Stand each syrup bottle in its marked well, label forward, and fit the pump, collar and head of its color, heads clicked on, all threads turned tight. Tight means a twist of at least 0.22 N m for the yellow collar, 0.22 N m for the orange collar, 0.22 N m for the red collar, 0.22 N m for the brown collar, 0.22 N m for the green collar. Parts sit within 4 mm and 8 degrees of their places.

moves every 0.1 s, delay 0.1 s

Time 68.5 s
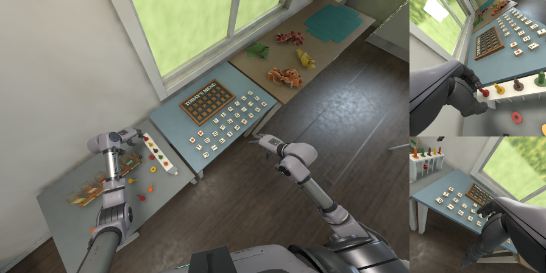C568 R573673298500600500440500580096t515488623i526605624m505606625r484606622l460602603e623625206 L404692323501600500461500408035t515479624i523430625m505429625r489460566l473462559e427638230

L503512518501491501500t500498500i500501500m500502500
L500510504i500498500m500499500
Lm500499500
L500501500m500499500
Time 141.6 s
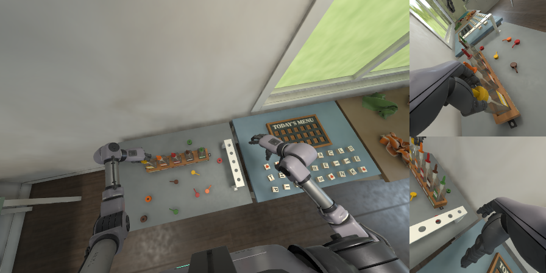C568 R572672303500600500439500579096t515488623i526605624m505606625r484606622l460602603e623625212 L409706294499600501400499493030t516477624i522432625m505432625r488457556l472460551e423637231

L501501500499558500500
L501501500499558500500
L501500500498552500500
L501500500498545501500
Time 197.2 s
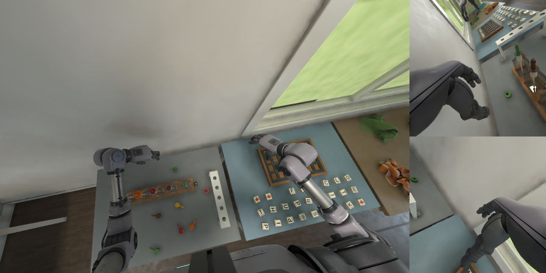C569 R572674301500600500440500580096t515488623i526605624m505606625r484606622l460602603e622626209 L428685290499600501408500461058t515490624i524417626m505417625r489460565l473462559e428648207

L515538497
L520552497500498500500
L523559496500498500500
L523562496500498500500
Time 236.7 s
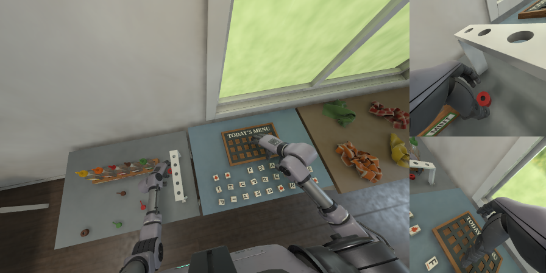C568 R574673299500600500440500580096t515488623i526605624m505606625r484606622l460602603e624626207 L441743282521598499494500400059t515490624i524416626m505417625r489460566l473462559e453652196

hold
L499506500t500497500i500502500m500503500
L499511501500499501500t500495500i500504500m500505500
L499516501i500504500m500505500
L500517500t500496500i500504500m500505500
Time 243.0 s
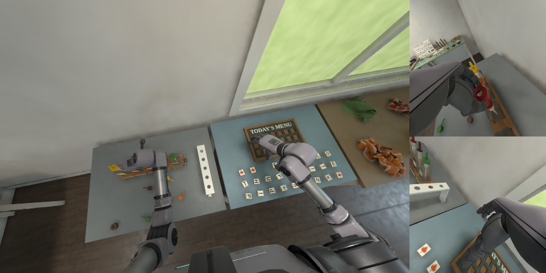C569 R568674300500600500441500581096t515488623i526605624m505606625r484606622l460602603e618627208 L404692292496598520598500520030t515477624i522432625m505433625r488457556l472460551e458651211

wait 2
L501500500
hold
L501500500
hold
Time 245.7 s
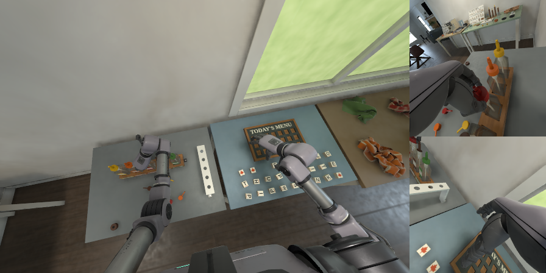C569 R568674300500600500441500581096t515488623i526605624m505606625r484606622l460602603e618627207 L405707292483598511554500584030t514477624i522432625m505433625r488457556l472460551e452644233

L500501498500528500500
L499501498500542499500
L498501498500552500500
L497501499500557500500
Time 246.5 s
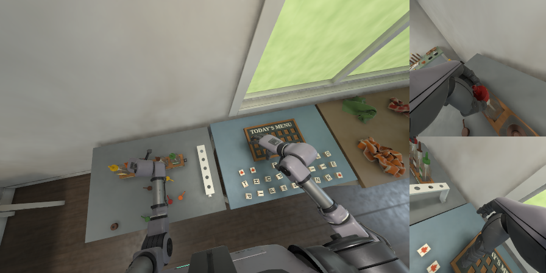C569 R568674300500600500441500581096t515488623i526605624m505606625r484606622l460602603e618627208 L404707292507598518593499464030t515477624i522431625m505433625r488457556l472460551e451652198

L498501502501559500500
L498501502501560500500
L499501503501561499500
L500501503501561499500
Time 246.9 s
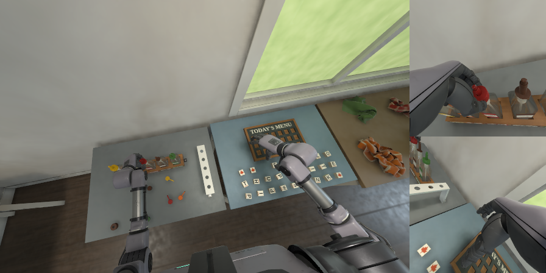C569 R568674300500600500441500581096t515488623i526605624m505606625r484606622l460602603e618627208 L403708292518598507537500407030t515477624i522432625m505433625r488457556l472460551e431651191

L501501503500561499500
L501501503500562499500
L502501503500560499500
L502501503500561499500
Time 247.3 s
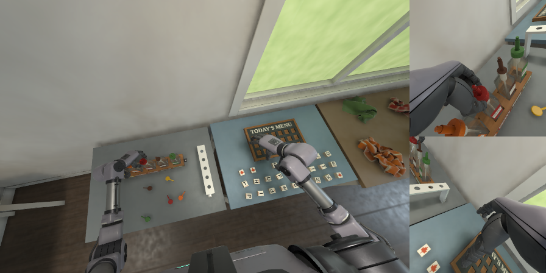C569 R568674300500600500441500581096t515488623i526605624m505606625r484606622l460602603e618627207 L404708293517598490454499411030t515477624i522432625m505433625r488457556l472460551e414645205

L503501503500560498500
L503501502500560498500
L503501501500560499500
L504501500500559500500
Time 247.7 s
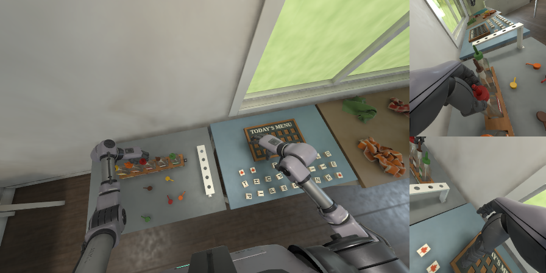C569 R568674300500600500441500581096t515488623i526605624m505606625r484606622l460602603e618627207 L404708293505598481403500475030t516477624i522431625m505433625r488457556l472460551e415637234

L504501500499555500500
L504500499499546500500
L503500499499529500500
L502500499499512500500
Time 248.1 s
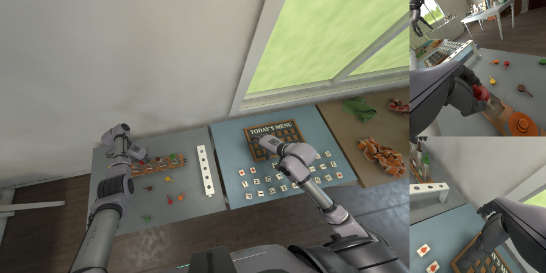C569 R568674300500600500441500581096t515488623i526605624m505606625r484606622l460602603e618627207 L405708293494598482407501536030t516477624i522431625m505433625r488457556l472460551e422626254

hold
L501500500
Lt500475492i499515496
hold
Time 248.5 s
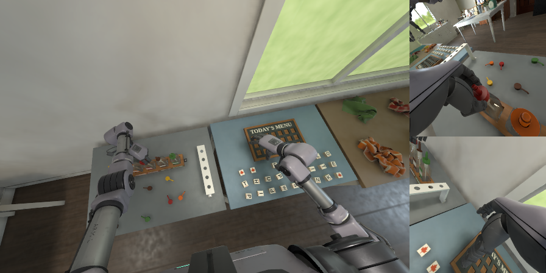C569 R568674300500600500441500581096t515488623i526605624m505606625r484606622l460602603e618627207 L405708293493598481407501538030t516477624i522431625m505433625r488457556l472460551e423625255

Lt500481495i499511497m500508497
Lt501493499i500504499m500503499
L500501500501498500500t501500500i500499500m500499500
L500501500502494500500t501500500
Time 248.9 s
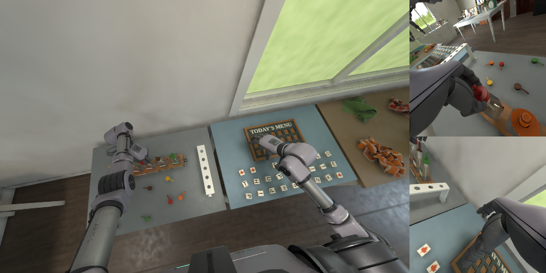C569 R568674300500600500441500581096t515488623i526605624m505606625r484606622l460602603e618627207 L405708293493598481407500537032t515478624i522431625m505432625r488457556l472460551e423626255

L499500499503487500500t501500500i500499500m500499500
L498501498505474499500t501500500i500499500
L497501498507463499500t500502500i500497500m500497500
L497500496509455500500t500505500i501495500m500494500r500501503l500501502
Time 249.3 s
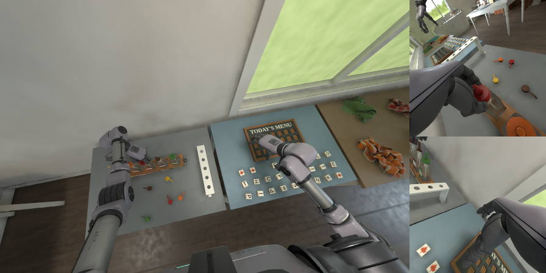C569 R568674300500600500441500581096t515488623i526605624m505606625r484606622l460602603e618627208 L404708293498599487400499505036t516480624i523428626m505431625r488457556l472460551e418635239

L499500496511449502500r500502506l500501504
L500499496510444503500t499501500i500498500r500503507l500501504
L501499497507442502500r500502506l500501505
L501499500504441501500m500499500r500501504l500501504
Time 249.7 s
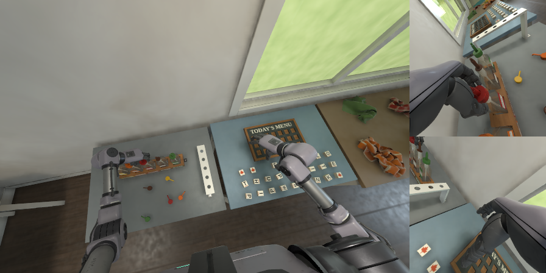C569 R568674300500600500441500581096t515488623i526605624m505606625r484606622l460602603e618627208 L404708292500600498423498436043t515483624i523424626m505426625r489460563l473461556e415645208

L500500501502441501500t500499500r500500503l500501504
L500500500502442501500
L500500500501442501500
L500500500501443501500
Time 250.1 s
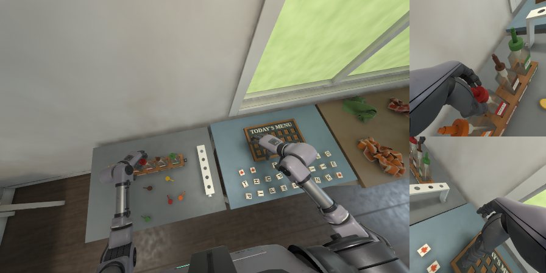C569 R568674300500600500441500581096t515488623i526605624m505606625r484606622l460602603e618627208 L404708292501600499494499400042t515482624i523424626m505425625r489460566l473462560e429650194

L500500501501442501500
L500500501501441501500
L500500502500442501500
L500499502499442502500
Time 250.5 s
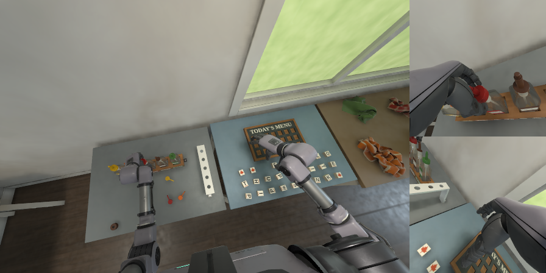C569 R568674300500600500441500581096t515488623i526605624m505606625r484606622l460602603e618627207 L404708292502600500569499428042t515482624i523424626m505425625r489460566l473462560e448652198

L500500501499443502500
L500500501499442502500
L500500501499443501500
L500499501499446501500
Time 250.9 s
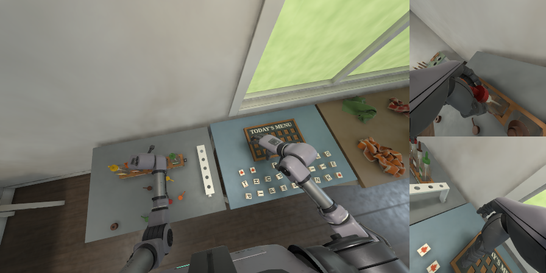C569 R568674300500600500441500581096t515488623i526605624m505606625r484606622l460602603e618627207 L404708292501600501600499499042t515482624i523424626m505425625r489460566l473462560e454650214

L500499501499450501500
L500499501499463501500
L500499500499480501500
hold
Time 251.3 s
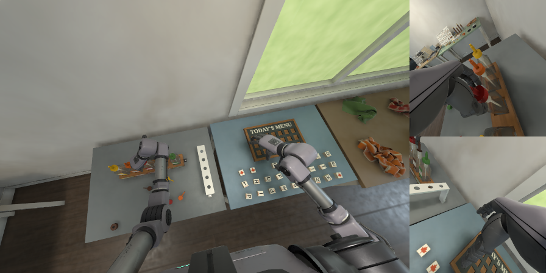C569 R568674300500600500441500581096t515488623i526605624m505606625r484606622l460602603e618627207 L404708293500600501587500550042t515482624i523424626m505425625r489460566l473462560e452647228

L500500499
hold
hold
Lt500498500i500502500m500501500
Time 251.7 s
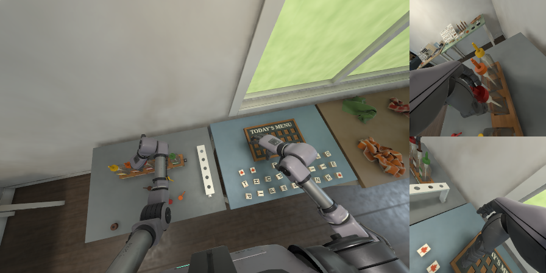C569 R568674300500600500441500581096t515488623i526605624m505606625r484606622l460602603e618627207 L404708292500600500586500550042t515482624i523424626m505425625r489460566l473462560e452646229

L499500500500501500500t500495500i499506500m500505500
L499500501500502500500t500495500
L499500500500503500500t500495500i499506500m500505500
L500500500500504500500t500501500i499506500m500505500
L500500500500506500500t500496499i500503499m500502499
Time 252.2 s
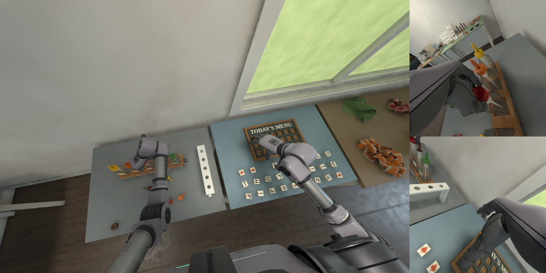C569 R568674300500600500441500581096t515488623i526605624m505606625r484606622l460602603e618627207 L404707292500600500588500548033t515478625i523430626m505430626r489460566l473462560e452647228

L501500500500511500500t501485497i500507498m500505498r500500498l500500498
L501500500500519500500t502474493i499510497m500508497r500500497
L500501500500535500500t502473492i499512497m500511496l500500497
L500501500500550499500t502474492i499514496m500512496r500500497
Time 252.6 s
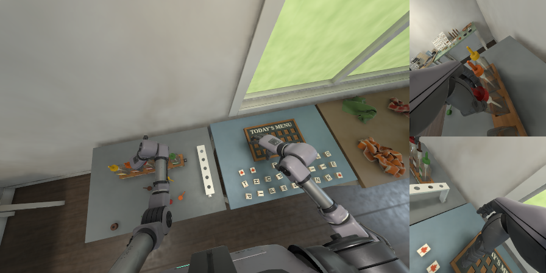C569 R568674300500600500441500581096t515488623i526605624m505606625r484606622l460602603e618627207 L404708293500600500596500528030t515476624i522431625m505431625r489460564l473462558e454649220

L500500499500558500500r500500497l500500498
L499500499501561500500l500500498
L499501499501561500500m500512496r500500497l500500498
L499500499501561500500
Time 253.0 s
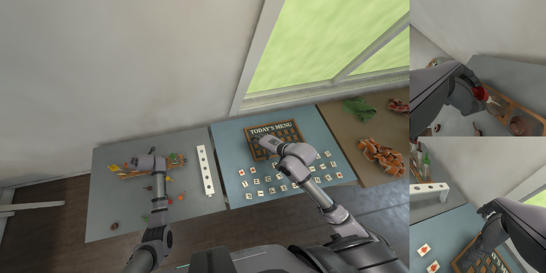C569 R569674300500600500441500581096t515488623i526605624m505606625r484606622l460602603e618627208 L404708293501600499587499451030t515476624i522432625m505431625r489460560l473462555e451652202

L499500499501560500500r500499497l500499498
L499501499501559500500
L500501500500559499500
L500501500500560499500r500499499l500499498
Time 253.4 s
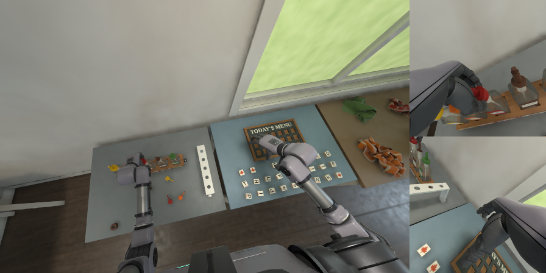C569 R568674300500600500441500581096t515488623i526605624m505606625r484606622l460602603e618627208 L404708292499600500521500402030t515476624i522432625m505431625r488459557l473461553e434651193

L500501500500561499500
L499501500500560499500
L499501500499561499500r500499499l500499499
L499500500499561499500
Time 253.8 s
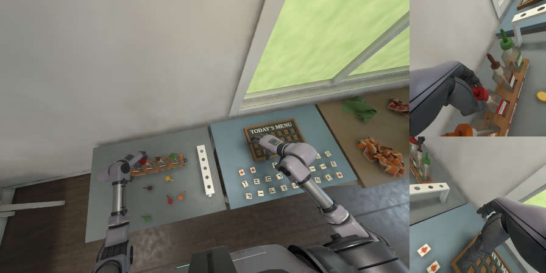C569 R568674300500600500441500581096t515488623i526605624m505606625r484606622l460602603e618627207 L404708293499600500441499419030t515476624i522432625m505431625r488458556l472460551e416646203

L500501500499560498500
L500501500499560498500
L500501500499561499500
L500501500499561500500
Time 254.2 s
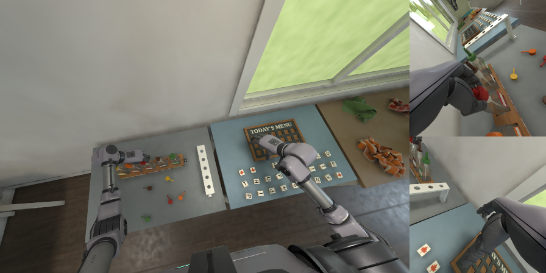C569 R568674300500600500441500581096t515488623i526605624m505606625r484606622l460602603e618627207 L404708293500600501400500490030t515476624i522432625m505431625r488457556l472460551e416640228

L500501499499561500500
L501500499499559500500
L501500499498556501500
L501500500498547501500
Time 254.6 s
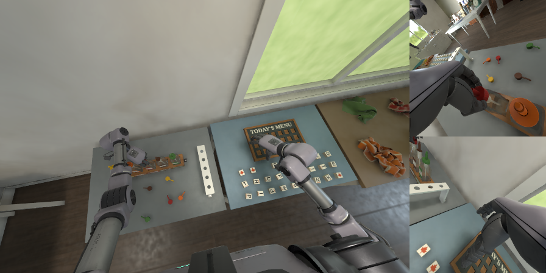C569 R568674300500600500441500581096t515488623i526605624m505606625r484606622l460602603e618627207 L404708292501600501426500567030t515476624i522432625m505431625r488457556l472460551e425632249

L501500500499529501500
L500500500
hold
hold
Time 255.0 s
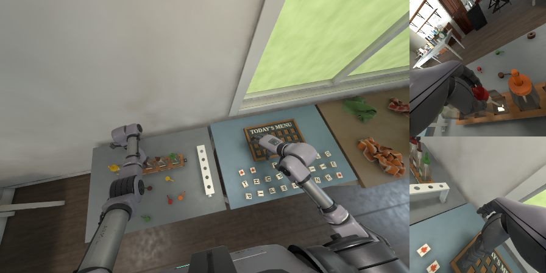C569 R568674300500600500441500581096t515488623i526605624m505606625r484606622l460602603e618627207 L404708292500600500453500588030t515476624i522432625m505431625r488457556l472460551e429630252

Lt501480495i499510498m500509497
L500500500500498500500t500493499i500504499m500503499
L500500500500494500500t500501500i500499500m500499500
L500500500500486500500
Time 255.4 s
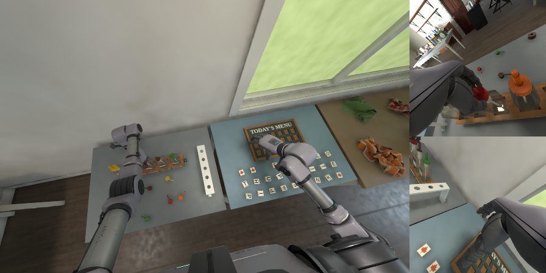C569 R568674300500600500441500581096t515488623i526605624m505606625r484606622l460602603e618627207 L404708292500600500450500586032t515477625i522431625m505430625r488457556l472460551e429630252

L500501500500468500500i500499500
L500501500500450500500t501500500m500499500
L499500499500440500500t501502500i500498500m500497500
L500500499500438499500t501505500i500495500m500495500r500501503l500501502
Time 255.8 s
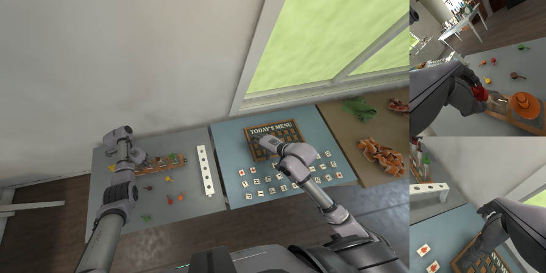C569 R568674300500600500441500581096t515488623i526605624m505606625r484606622l460602603e618627207 L404709293499600500409499542035t515478624i523429626m505428625r488457556l472460551e421635241

L500500499501438499500t500504500m500495500r500502506l501502505
L500499500501438499500i500498500m500498500r500502508l501503505
L501499500501438499500t499500500l500502505
L501500500501437499500m500501500r500500504l500501504
